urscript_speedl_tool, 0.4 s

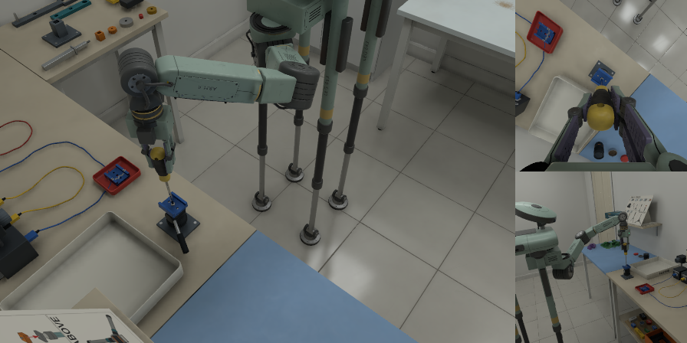R -232 763 680, 0 100 -1, 100 0 -9, 31. Base. Camera 1025, -1 76 65, 100 1 0

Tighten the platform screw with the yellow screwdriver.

speedl(in_tool([-0.005, -0.001, -0.019, 0.00, 0.00, -1.30]), a=5)
rq_move(209)
set_base([0.000, 0.000, 0.000])
